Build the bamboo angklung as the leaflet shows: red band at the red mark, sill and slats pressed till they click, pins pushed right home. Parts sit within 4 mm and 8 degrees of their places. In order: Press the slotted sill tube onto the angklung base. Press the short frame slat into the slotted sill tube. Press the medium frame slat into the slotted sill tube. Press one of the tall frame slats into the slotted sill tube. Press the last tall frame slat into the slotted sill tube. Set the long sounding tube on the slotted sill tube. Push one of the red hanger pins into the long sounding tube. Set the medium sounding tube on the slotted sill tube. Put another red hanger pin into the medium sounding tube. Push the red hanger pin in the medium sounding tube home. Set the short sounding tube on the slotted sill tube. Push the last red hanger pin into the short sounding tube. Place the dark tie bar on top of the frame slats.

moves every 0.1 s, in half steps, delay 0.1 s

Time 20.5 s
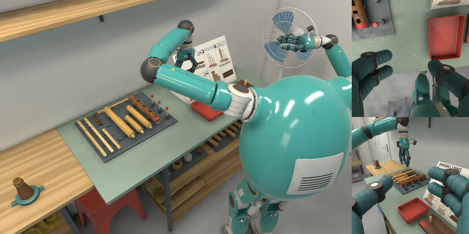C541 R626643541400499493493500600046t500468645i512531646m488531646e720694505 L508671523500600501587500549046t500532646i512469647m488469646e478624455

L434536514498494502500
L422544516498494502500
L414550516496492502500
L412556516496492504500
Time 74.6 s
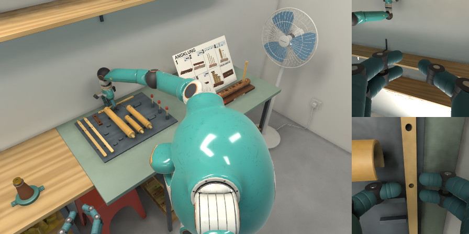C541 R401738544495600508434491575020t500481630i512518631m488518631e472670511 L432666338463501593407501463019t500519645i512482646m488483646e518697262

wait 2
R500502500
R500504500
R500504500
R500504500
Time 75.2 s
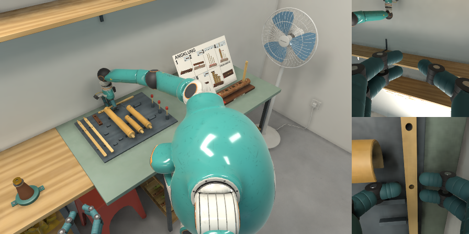C541 R401739544495600508434491575020t500481630i512518631m488518631e472670511 L432666338463501593407501463019t500519645i512482646m488483646e518697262

hold
hold
R500502502498502500500
R498504502494502496500
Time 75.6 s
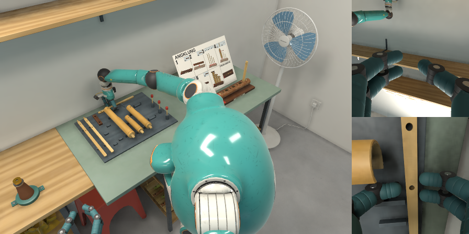C541 R401739544495600508434491575020t500481629i512518631m488518631e472670511 L432666338463501593407501463019t500519645i512482646m488483646e518697262

R498504502492500494500t500499500
hold
R498502500498500498500
hold
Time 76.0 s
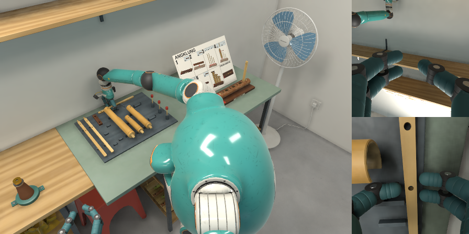C541 R401739544498600504434496575020t500481629i512518631m488518631e467669507 L432666338463501593407501463019t500519645i512482646m488483646e518697262

Rt500499501
hold
hold
Rt500505501i500495500m500495500
hold
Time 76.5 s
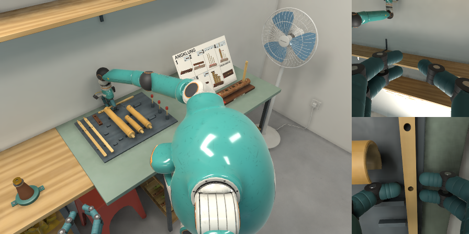C541 R401739544499600503434497575021t500480629i512518631m488518631e466669506 L432666338463501593407501463019t500519645i512482646m488483646e518697262

Ri500495500m500495500
Rt500503500i500495500m500495500
Rt500498500i500495500m500498500
Rt500499499i500499499m500499499
Rt500502498i500499498m500498498
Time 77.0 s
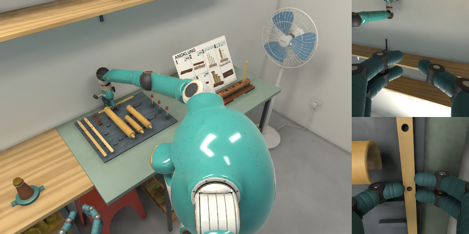C541 R401739544499600503434497575011t500484630i512512631m488513631e466669506 L432666338463501593407501463019t500519645i512482646m488483646e518697262

hold
R500502500t500504499i500498499m500498499
hold
hold
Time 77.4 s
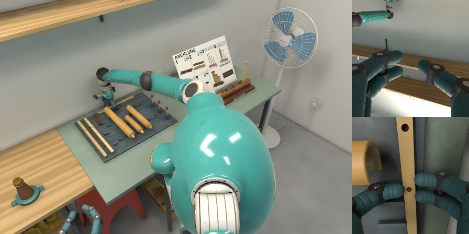C541 R401739544499600503434497575011t500485628i512512630m488512630e466669506 L432666338463501593407501463019t500519645i512482646m488483646e518697262

R500502500
R500504500
hold
R500502500
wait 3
Rt500506497i500494497m500494497
Rt500513493i500489494m500489494
Rt500517489i500485491m500485491
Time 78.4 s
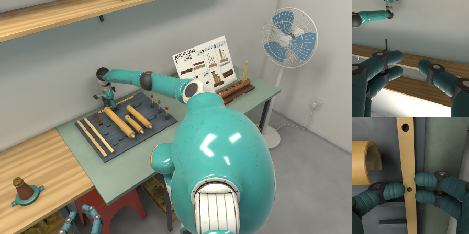C541 R401740544499600503434497575009t500485628i512512630m488512630e466669506 L432666338463501593407501463019t500519645i512482646m488483646e518697262

Ri500486492m500486492
Rt500517489i500485492m500485492
hold
R500498500
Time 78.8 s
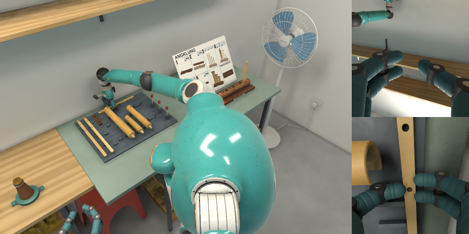C541 R401740544499600503434497575009t500486628i512512630m488512630e466669506 L432666338463501593407500463019t500519645i512482646m488483646e518697262

R500490500
R500478500
R500470498
R502468494
